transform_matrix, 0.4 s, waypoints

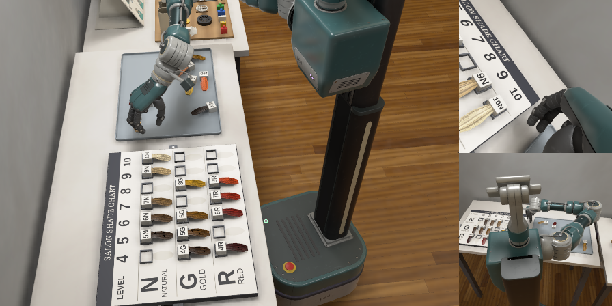R 525 -77 81, 0 0 -100, 99 17 0, 35, tips 15 22 124, 24 71 125, 6 71 125, -10 40 66, -21 39 60. Base. Camera 669 978 1070, -23 -65 -73, -94 34 0
matrix: -0.171 0.985 0.004 0.525 0.985 0.171 0.000 -0.077 -0.001 0.004 -1.000 0.081; gripper: 0.035; thumb: 0.015 0.022 0.124; index: 0.024 0.071 0.125; middle: 0.006 0.071 0.125; ring: -0.010 0.040 0.066; little: -0.021 0.039 0.060
base: 0.000 0.000 0.000

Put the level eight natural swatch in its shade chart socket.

matrix: 0.175 0.985 -0.001 0.544 0.985 -0.175 0.005 -0.199 0.005 -0.002 -1.000 0.070; thumb: 0.015 0.021 0.124; index: 0.024 0.072 0.125; middle: 0.006 0.072 0.125
